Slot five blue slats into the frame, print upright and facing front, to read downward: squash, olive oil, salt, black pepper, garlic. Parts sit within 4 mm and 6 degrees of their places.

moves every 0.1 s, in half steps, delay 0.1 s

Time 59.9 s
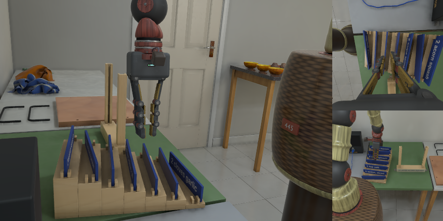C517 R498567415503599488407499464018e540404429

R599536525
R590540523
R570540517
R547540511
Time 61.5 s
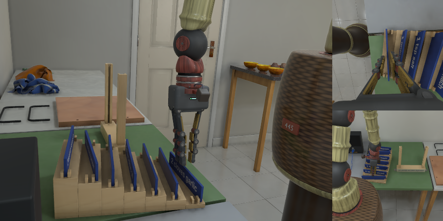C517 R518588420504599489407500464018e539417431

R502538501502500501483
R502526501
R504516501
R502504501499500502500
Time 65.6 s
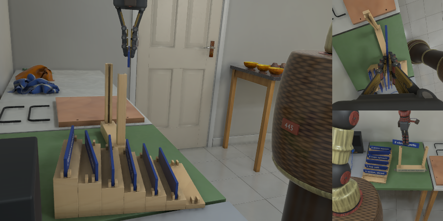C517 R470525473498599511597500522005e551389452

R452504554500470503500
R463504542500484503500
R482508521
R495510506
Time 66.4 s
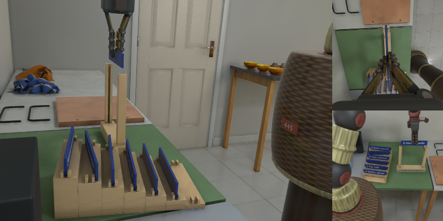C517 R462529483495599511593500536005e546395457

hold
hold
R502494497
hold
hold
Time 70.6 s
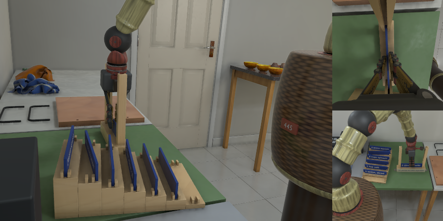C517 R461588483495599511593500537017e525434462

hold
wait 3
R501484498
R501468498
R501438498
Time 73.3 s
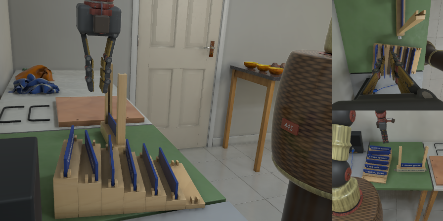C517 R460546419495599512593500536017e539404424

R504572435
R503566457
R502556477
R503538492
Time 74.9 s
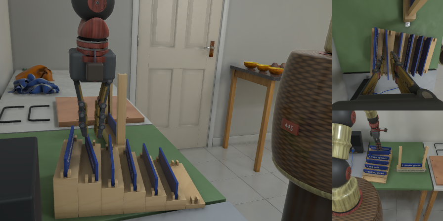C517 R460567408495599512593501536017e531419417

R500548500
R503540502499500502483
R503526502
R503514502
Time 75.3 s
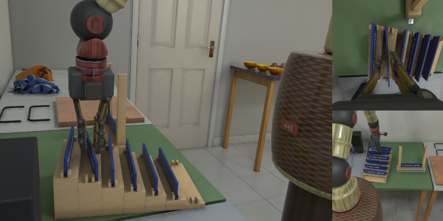C517 R460576408495599511593501536017e529425416

hold
R502500501
hold
hold
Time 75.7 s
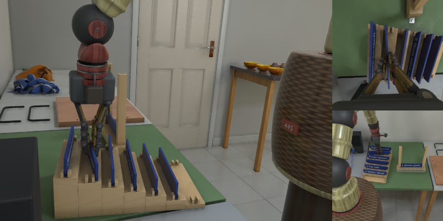C517 R460577408495599511593501536006e528426416

hold
hold
hold
hold
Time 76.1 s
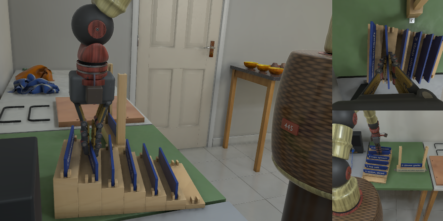C517 R460577408495599511593501536005e528426416

R502498504
hold
hold
hold
R502486501
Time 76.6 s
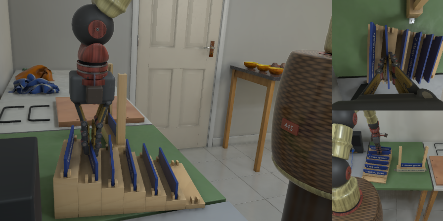C517 R460577408495599511593501536005e528426416

R500470503
R501440506500502500500
R502416511500508500500
R503400530500528500500
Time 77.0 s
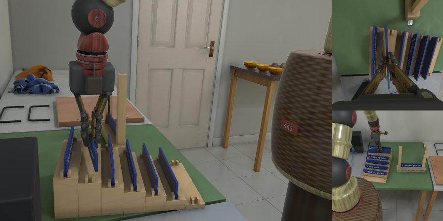C517 R460570409494599511594501535005e530422417

R504402548501550498500
R503414560500572497500
R500428563500584497500
R499440562501592498500
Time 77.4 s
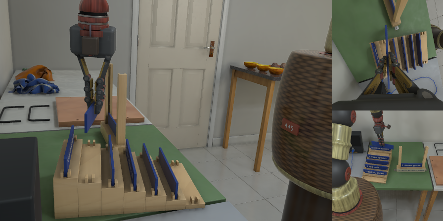C517 R460550419500599512599501490005e536409424

R501448558501594498500
R504450558500594500500
R504450558500594500500
R504454561500594500500
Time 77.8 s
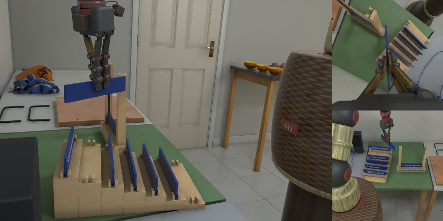C517 R461540431508599509572500430005e537405432

R503458562501594498500
R503460562501592498500
R503460562500592500500
R503462562500592500500
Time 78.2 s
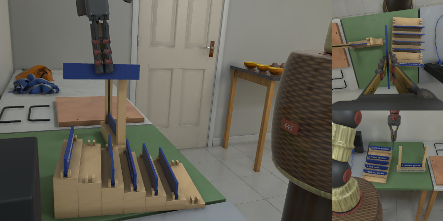C517 R461532444512599502514500401005e538402441

R505464564500594500500
R503470565500594500500
R502472567500592500500
R503478572500592500500
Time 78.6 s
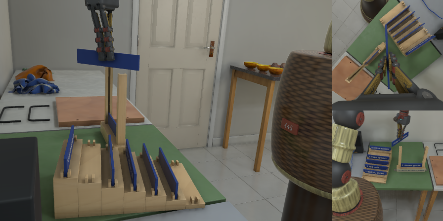C517 R461526458510599493450499414005e541400451

R502482577502590501500
R506494582502578501500
R504502584502564501500
R505510574500542500500
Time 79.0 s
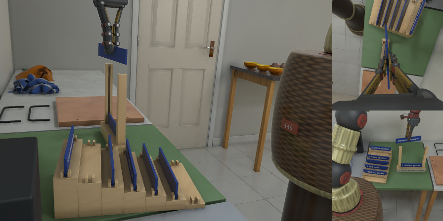C517 R461525475505599489411499454005e544399461

R503514560500524500500
R503516532
R504516511
hold
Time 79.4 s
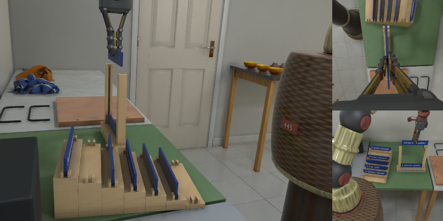C517 R461529483504599488407499463005e543402465

hold
hold
R503496500
R503498500500502500500
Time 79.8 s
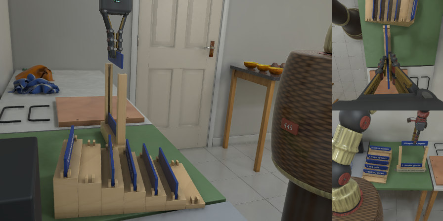C517 R461529483504599488407499463005e543402465

hold
R502498497
R505498494501500498500
R506502495
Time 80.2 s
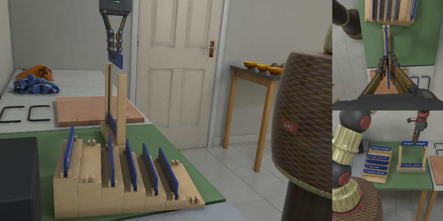C517 R461530483504599488407500464005e542402465

R505502496
R504502498
R503500500
hold
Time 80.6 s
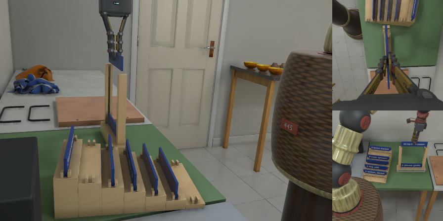C517 R462531482505599488407500464005e542403465

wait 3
R502496497
R504494495
hold
hold
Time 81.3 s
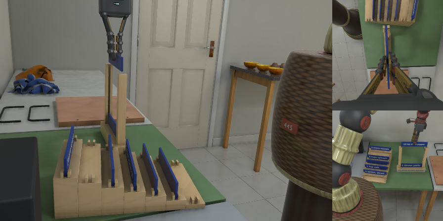C517 R462531482505599489407500464005e542403465

hold
hold
R504492498
R504490498
Re492498501
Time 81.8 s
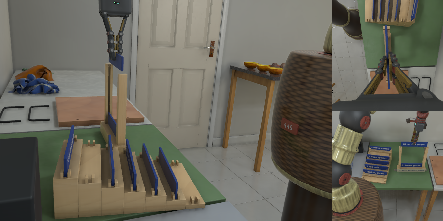C517 R462530482504599489407500464005e542402465

R504498498
R503502500
R503502500
hold
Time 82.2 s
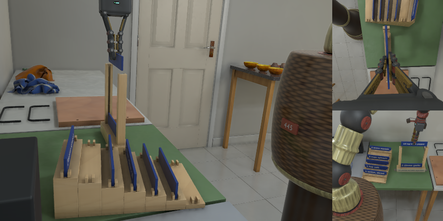C517 R462531482505599488407500464005e542402465

hold
hold
R504502498
R503508500
R503516500
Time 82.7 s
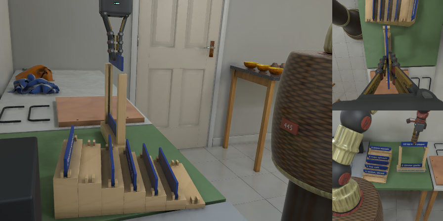C517 R462532482505599489407500464005e541403465

R500518500
R501520498
R503522500
R504534498
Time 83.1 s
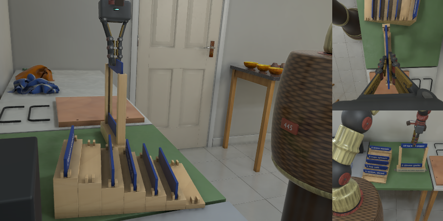C517 R462536482505599488407500464005e540406466

R504548498
R504566498
R503578500
R506586499
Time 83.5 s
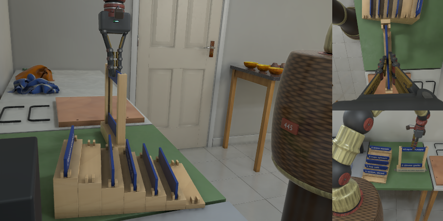C517 R462548482505599488407500464005e535413467

R503584500500500503500
R504580498
R504574498
R504560498
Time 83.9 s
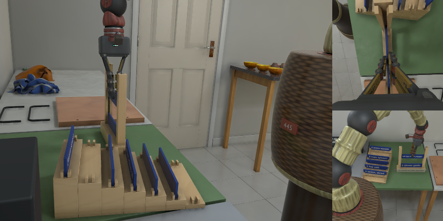C517 R462564482504599488407500464005e531422469

R503546500
R503530500
R503520500500500500511
R504510498
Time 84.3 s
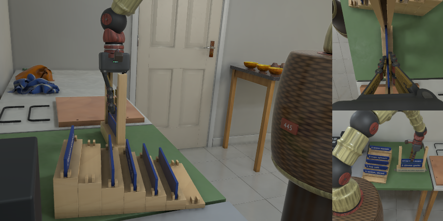C517 R462576482504599488407500464005e528430470

R504506498
R504502498
hold
hold
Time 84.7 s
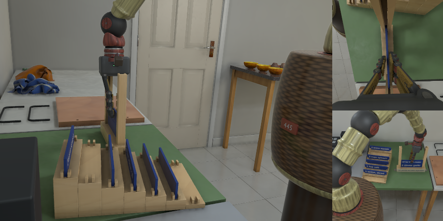C517 R462577482504599488407500464016e528432470

hold
R503484500
R503468500
R501440498
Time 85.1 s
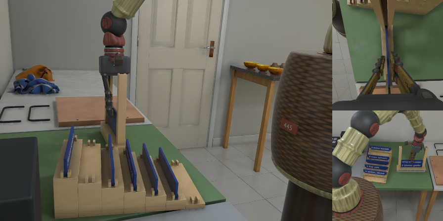C517 R462576483504599488407500464017e528431470

R504416498
R502394497
R504386495
R504384491500502500500
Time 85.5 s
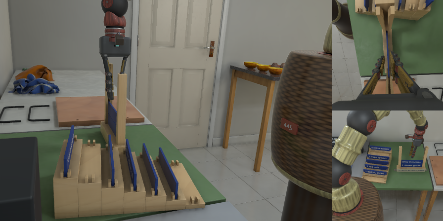C517 R462556482504599488407499464017e534416468

R509386482501504498500
R518394466501504498500
R527408448500504500500
R540434425498504499500
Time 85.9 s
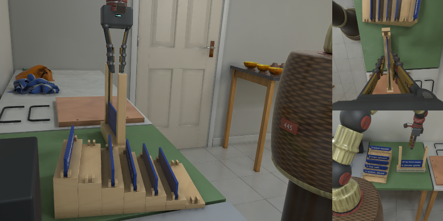C517 R465535476503599489406499466017e543401462

R547458408498506499500
R552482399500506497500
R550496397500506500500
R550518400
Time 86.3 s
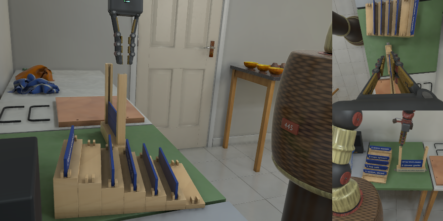C517 R474531456503599489405499470017e550392452

R550532405498504499500
R549546409498506499500
R546554412498506499500
R546562417500506500500
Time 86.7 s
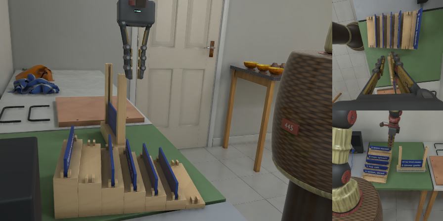C517 R483540437503599489404500474017e550392442

R543566420
R542572424499504502500
R536576429499504502500
R532580441497504500500
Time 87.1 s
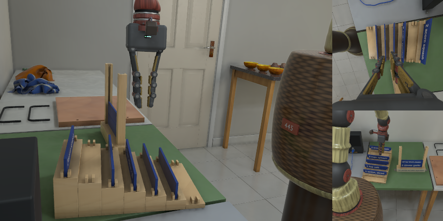C517 R491555421502599489403500477017e546398433

R526580452
R517570470499502502500
R512558484
R505538496
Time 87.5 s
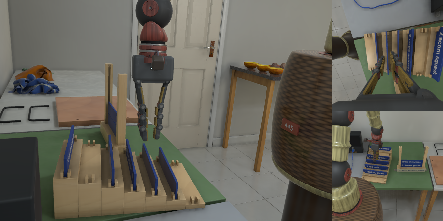C517 R495570414502599489402499478017e540408428

R504524501
R500508503
R502502501
hold
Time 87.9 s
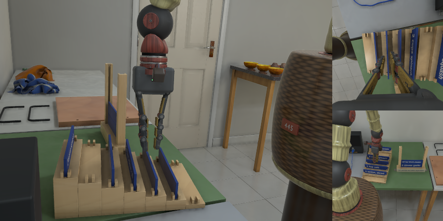C517 R495574414502599489402499478017e538411428

hold
R502496501
hold
R502496504
R499498504
R500498503
hold
